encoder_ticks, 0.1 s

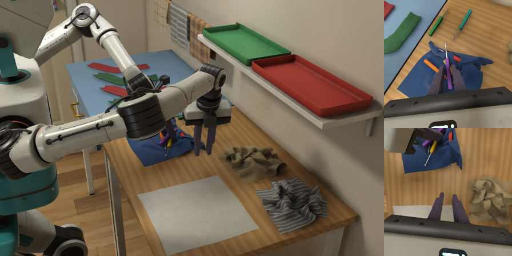R joints 114 29 -115 74 -59 78 -41, 553 -151 852, 1 17 -98, 98 -17 -2, 25. L joints 120 0 -122 93 -87 75 122, 517 49 811, 42 30 -86, 59 -81 0, 22. Torso joints 198. Base. Camera 96 -1138 1554, 34 80 -50, 92 -39 0
3345,2373,744,2894,1379,2932,1579,25,3416,2052,656,3107,1060,2900,3441,22,198,0,0,2048

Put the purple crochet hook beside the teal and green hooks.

3345,2373,744,2894,1379,2932,1579,25,3417,2053,656,3110,1058,2899,3443,16,198,0,0,2048
